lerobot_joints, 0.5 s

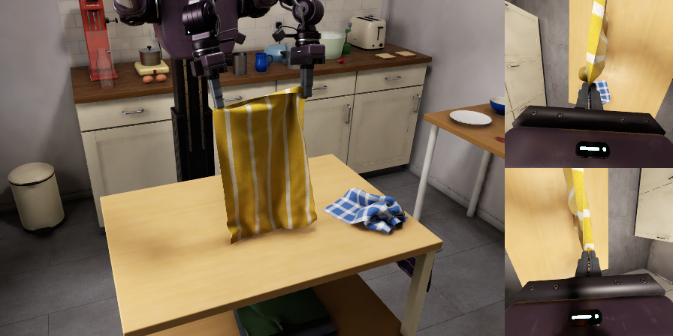R joints 115 14 -119 55 -68 26 45, 699 -130 1227, 28 10 -96, 96 0 28, 2. L joints 118 11 -128 57 -59 33 51, 700 117 1226, 27 -11 -96, -96 1 -27, 3. Torso joints 881. Base. Camera 1693 -447 1597, -82 34 -47, 38 93 0
{"right_j1.pos": 114.7, "right_j2.pos": 13.9, "right_j3.pos": -118.9, "right_j4.pos": 55.1, "right_j5.pos": -67.6, "right_j6.pos": 25.8, "right_j7.pos": 44.6, "right_grip.pos": 2, "left_j1.pos": 118.3, "left_j2.pos": 10.6, "left_j3.pos": -128.2, "left_j4.pos": 57.0, "left_j5.pos": -59.4, "left_j6.pos": 32.9, "left_j7.pos": 51.2, "left_grip.pos": 3, "t1.pos": 881.4, "forward.pos": 0.0, "left.pos": 0.0, "turn_left.pos": 0.0}

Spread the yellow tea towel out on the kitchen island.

{"right_j1.pos": 112.7, "right_j2.pos": 24.3, "right_j3.pos": -117.5, "right_j4.pos": 76.9, "right_j5.pos": -63.2, "right_j6.pos": 15.7, "right_j7.pos": 54.5, "right_grip.pos": 0, "left_j1.pos": 116.2, "left_j2.pos": 21.0, "left_j3.pos": -124.1, "left_j4.pos": 77.5, "left_j5.pos": -57.2, "left_j6.pos": 19.9, "left_j7.pos": 58.5, "left_grip.pos": 5, "t1.pos": 880.8, "forward.pos": 0.0, "left.pos": -0.1, "turn_left.pos": 0.0}
